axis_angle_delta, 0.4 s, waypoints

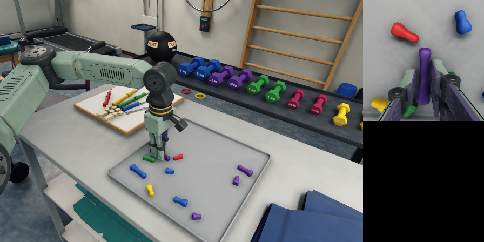R 635 -114 24, 0 0 -100, -100 -6 0, 18. Base. Camera 212 -480 511, 68 47 -55, 59 -80 5

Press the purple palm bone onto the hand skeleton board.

gripper: 0.0
base: 0.0 0.0 0.0
